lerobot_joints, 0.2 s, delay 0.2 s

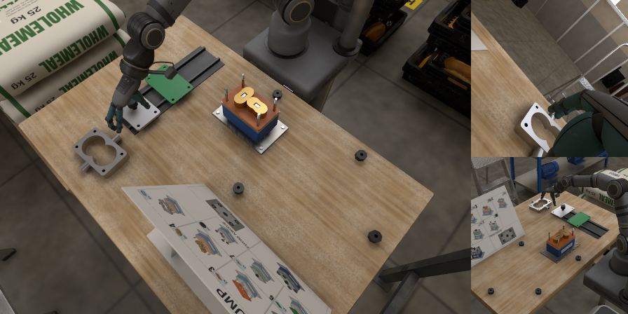R joints 28 29 26 85 -6 25 -10, 631 -49 967, 12 0 -99, 99 7 12, 81, tips 13 -11 103, 20 88 105, 5 90 105. Torso joints 487. Base. Camera 743 451 1603, -30 -32 -90, -70 71 -2
{"j1.pos": 28.2, "j2.pos": 29.3, "j3.pos": 25.8, "j4.pos": 84.7, "j5.pos": -6.3, "j6.pos": 25.5, "j7.pos": -9.7, "grip.pos": 100, "thumb_x.pos": 12.8, "thumb_y.pos": -10.8, "thumb_z.pos": 103.2, "index_x.pos": 19.8, "index_y.pos": 87.9, "index_z.pos": 104.7, "middle_x.pos": 5.5, "middle_y.pos": 89.7, "middle_z.pos": 105.2, "t1.pos": 487.2, "forward.pos": 0.0, "left.pos": 0.0, "turn_left.pos": 0.0}

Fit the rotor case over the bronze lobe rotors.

{"j1.pos": 28.9, "j2.pos": 48.6, "j3.pos": 27.2, "j4.pos": 62.0, "j5.pos": -7.1, "j6.pos": 28.6, "j7.pos": -18.6, "grip.pos": 100, "thumb_x.pos": 12.8, "thumb_y.pos": -10.8, "thumb_z.pos": 103.2, "index_x.pos": 20.1, "index_y.pos": 89.1, "index_z.pos": 104.5, "middle_x.pos": 5.5, "middle_y.pos": 89.7, "middle_z.pos": 105.1, "t1.pos": 487.2, "forward.pos": -0.1, "left.pos": -0.1, "turn_left.pos": 0.0}
